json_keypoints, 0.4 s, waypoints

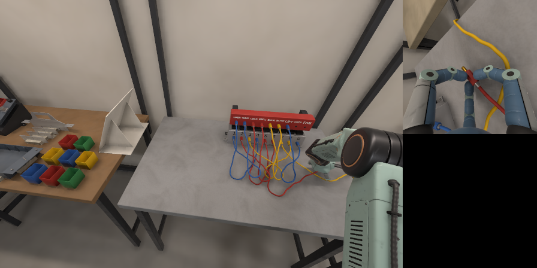R 635 -309 898, 32 -55 -77, -38 67 -63, 14, tips 0 -14 132, 15 7 133, -14 7 133. Base. Camera 54 222 1565, 74 11 -66, 14 -99 0
{"arm": {"points": [596.2, -243.5, 991.3, 641.4, -320.5, 909.3, 628.3, -297.4, 887.6], "thumb": [0.0, -14.0, 131.9], "index": [14.5, 7.0, 133.2], "middle": [-13.9, 6.5, 132.8]}, "base": [0.0, 0.0, 0.000]}

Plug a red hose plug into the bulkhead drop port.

{"arm": {"points": [576.3, -238.0, 1054.0, 631.6, -309.7, 974.6, 623.5, -297.8, 960.7], "thumb": [0.0, -8.9, 128.9], "index": [4.4, 3.0, 127.2], "middle": [-3.9, 2.5, 126.8]}, "base": [0.1, 0.0, 0.000]}
